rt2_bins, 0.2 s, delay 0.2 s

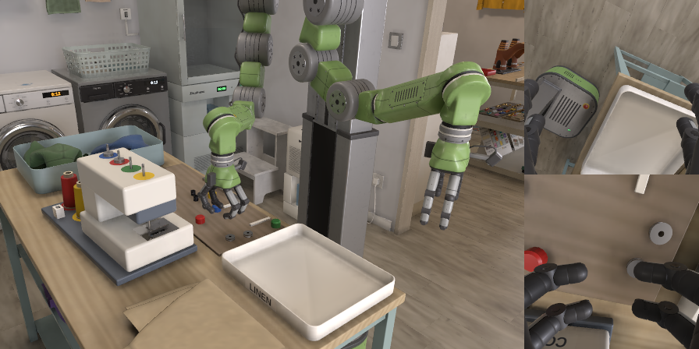R 360 152 840, 0 0 -100, -43 90 0, 36, tips 19 -26 131, 18 26 131, -18 25 130, -18 -25 131. L 46 589 997, 0 0 -100, 84 55 0, 126, tips 18 74 147, 18 -74 147, -18 -74 147, -18 74 147. Base. Camera 772 1161 1422, -43 -81 -39, -89 46 1

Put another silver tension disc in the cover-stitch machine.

0 128 128 128 128 128 128 182 128 128 128 128 128 128 128 128 128 128 128 128 128 128 128 128 128 128 0 128 128 128 128 128 128 128 128 128 128 128 128 124 152 118
